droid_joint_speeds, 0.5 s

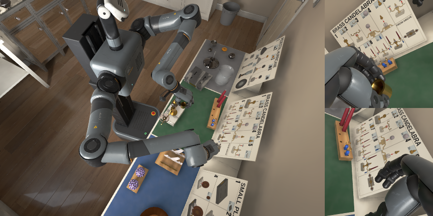R joints 72 90 -69 104 111 -50 -18, 600 -302 221, 0 -1 -100, 71 71 -1, 60, tips 16 8 124, 27 85 124, 6 85 125, -13 40 66. L joints 109 36 -89 127 69 -88 121, 440 -92 232, 2 2 -100, -99 -11 -2, 21, tips 16 -27 123, 25 -66 125, 6 -65 124, -14 -43 56. Torso joints 596. Base. Camera 455 -516 996, -14 43 -89, 95 31 0

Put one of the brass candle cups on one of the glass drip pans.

[0.00, 0.00, 0.00, 0.00, 0.00, 0.00, 0.00, 0.37, 0.000, 0.000, 0.000, 0.000, 0.000, 0.000, 0.000, 0.000, 0.000, 0.000, 0.000, 0.000, 0.23, -0.54, 0.10, -0.37, 0.56, -0.38, 0.76, 0.93, 0.000, 0.000, 0.000, 0.000, 0.000, 0.000, 0.000, 0.000, 0.000, 0.000, 0.000, 0.000, 0.000, 0.000, 0.000, 0.000]
